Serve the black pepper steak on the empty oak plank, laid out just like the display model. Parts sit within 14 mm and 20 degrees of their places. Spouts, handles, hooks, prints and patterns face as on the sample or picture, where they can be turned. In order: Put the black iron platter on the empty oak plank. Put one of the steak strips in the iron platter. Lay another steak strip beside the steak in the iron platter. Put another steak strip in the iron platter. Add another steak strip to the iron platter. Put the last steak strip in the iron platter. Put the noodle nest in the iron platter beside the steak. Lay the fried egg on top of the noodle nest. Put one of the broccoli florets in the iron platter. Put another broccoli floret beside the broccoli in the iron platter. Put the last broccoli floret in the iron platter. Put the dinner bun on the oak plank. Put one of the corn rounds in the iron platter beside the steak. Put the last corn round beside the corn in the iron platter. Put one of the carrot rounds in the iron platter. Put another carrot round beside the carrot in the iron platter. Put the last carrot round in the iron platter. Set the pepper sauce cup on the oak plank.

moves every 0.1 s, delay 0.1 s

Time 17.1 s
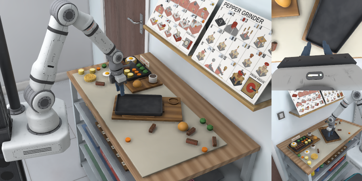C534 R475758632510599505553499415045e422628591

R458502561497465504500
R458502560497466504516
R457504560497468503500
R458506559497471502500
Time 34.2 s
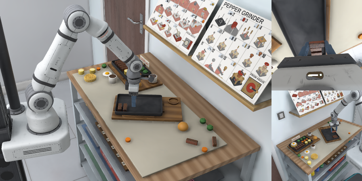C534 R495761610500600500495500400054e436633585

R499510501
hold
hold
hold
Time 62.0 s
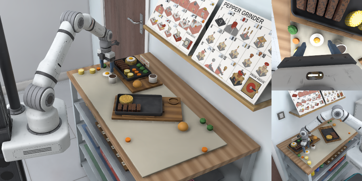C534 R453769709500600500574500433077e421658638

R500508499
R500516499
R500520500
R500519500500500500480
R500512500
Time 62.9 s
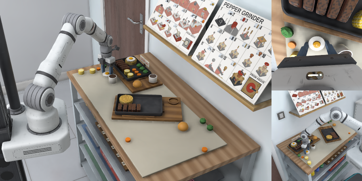C534 R453777709500600500574500433059e422662641

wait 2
R500491500500500500496
R501481498
R504465490
R508456478
R515459462
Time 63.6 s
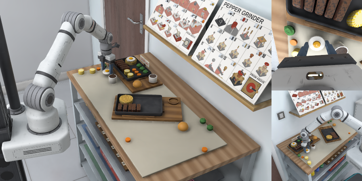C534 R454770708500600500574500433059e421658638

R521469448
R524480440
R525487437
R525492436
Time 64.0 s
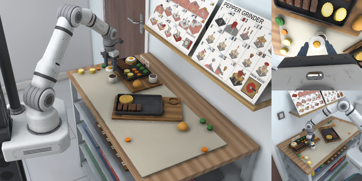C534 R461756689500600500574500433059e422644623

R526495435
R526497435
R526499435
R526500436
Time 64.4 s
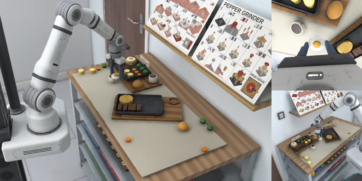C534 R471754662500600501574500433059e424636608

R526503437
R524508442
R520513452
R513517471
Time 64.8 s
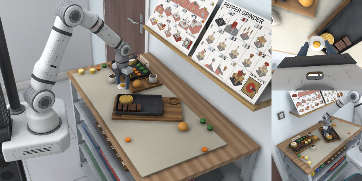C534 R481755637500600501574501432059e427632596

R506517488
R501511498
hold
hold
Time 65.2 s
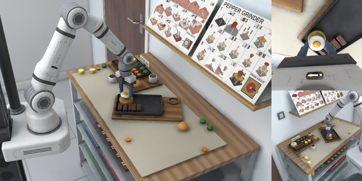C534 R484761629500600500574500433059e431634594

hold
R500507501
R500513501
R500515500
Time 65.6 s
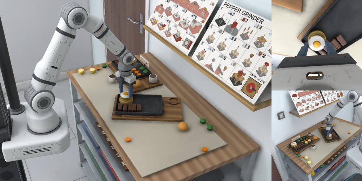C534 R484762629500600500574500433059e432634595

R500511500500500500510
R500506500500500500504
hold
R500500500
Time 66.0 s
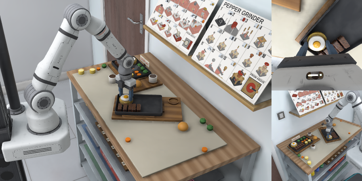C534 R484767629500600500574500433065e434636597

hold
hold
hold
R500491500
R504481498501500499500
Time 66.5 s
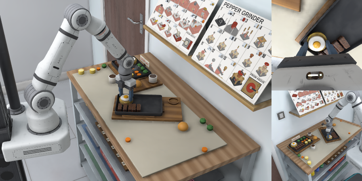C534 R484767629500600500574500433063e434636597

R520475490503500498500
R539476480504500497497
R554482473505500496500
R560489471506500494500
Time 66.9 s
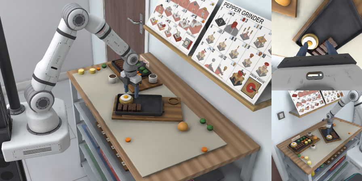C534 R495757624503600504574501433061e433634591

R562495470507500493500
R563497469508500492494
R563499469508500492500
R562500470508500491497
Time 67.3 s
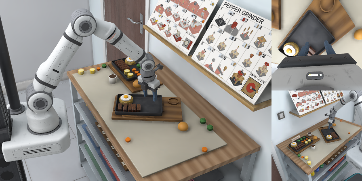C534 R520755611512598515574501433054e442637584

R562502470508500491500
R563503470509501492497
R563503470509501492500
R563504471508500492500
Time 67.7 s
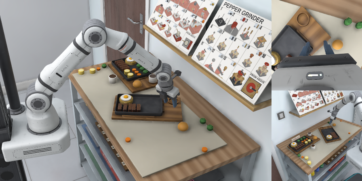C534 R545756599522594526574501432048e455645575

R563506473507500492500
R562509475506500493500
R556513480505500495500
R547516487504500496500
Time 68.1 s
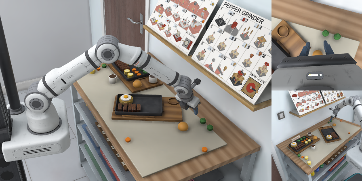C534 R571759587531589535574500433048e469660567

R530517497
R515515504
R505509506
R501503503
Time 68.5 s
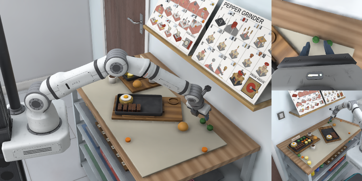C534 R582766586533587537574500433048e477674565

hold
hold
R501508504
R503516508
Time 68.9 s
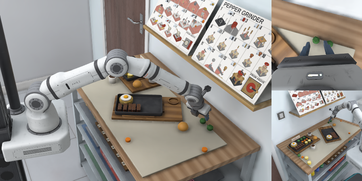C534 R582766586534587537574500433048e478675565

R505521511
R506518509501500500481
R504512505
R502506502
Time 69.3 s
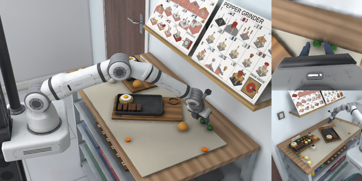C534 R584774590533587537574501433043e480681567

R501501501
hold
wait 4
R499491501500500500496
R497482502500499500500
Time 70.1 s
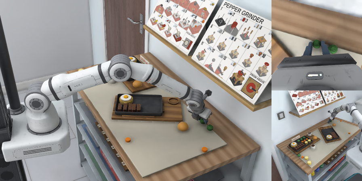C534 R584775590533586538574501433031e481682567

R485472511499495499500
R470469520500491500500
R457471530500487500506
R450478534500483500500
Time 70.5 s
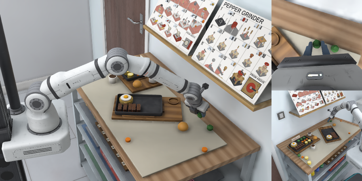C534 R579765594532586539578500437030e476673569

R447485538500481500500
R446488539500480501500
R445491539500479501500
R445493538500479500500
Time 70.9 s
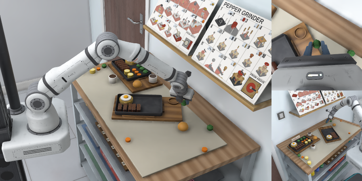C534 R558758609521586546591500458030e466658574

R444495538500480500500
R445498538500482500500
R451504535500485501500
R460510529500489501500
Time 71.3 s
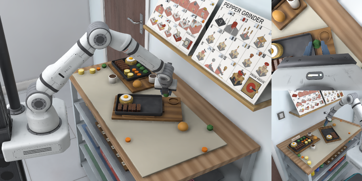C534 R536756625508586550599499485030e457649581

R476515517500494501500
R491516506
R499511500
hold
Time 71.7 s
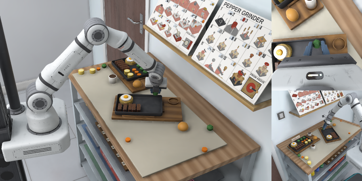C534 R524761633502587550600500495030e456648585

hold
hold
R501504501
R501510501
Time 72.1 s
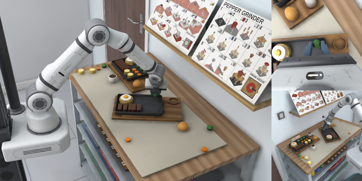C534 R525762633502587550600500495030e456649585

R501514501
R501516500
R500513500
R500509500500499499510
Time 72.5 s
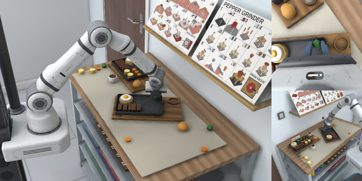C534 R525767633502587550600500495030e459651586

R500504500500499499505
R500501500500500500500
hold
hold
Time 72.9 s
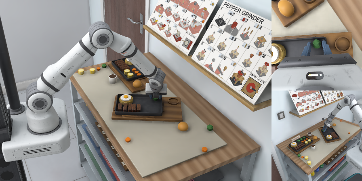C534 R525770633502587550600500496040e460653586

hold
hold
hold
hold
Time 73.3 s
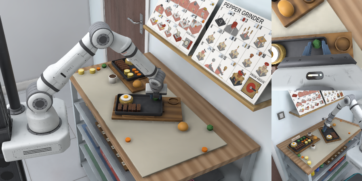C534 R525769633502587550600500496035e460653586

hold
R499493495
R501485489500501500500
R509477477500504500500
R520474466500507500503
R532478457500511500500
